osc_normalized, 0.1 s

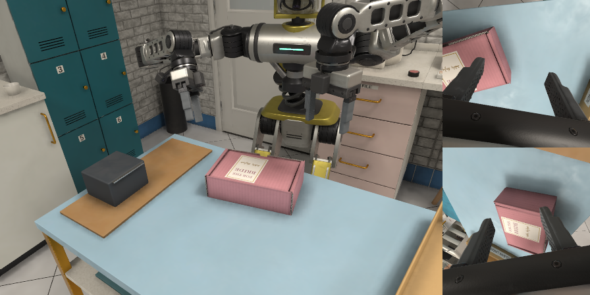R 443 -175 166, 41 35 -84, -86 -14 -49, 60. L 449 168 207, 0 0 -100, 47 88 0, 80. Base. Camera 1130 250 534, -77 -39 -50, -42 91 -6

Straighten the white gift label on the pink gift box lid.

done
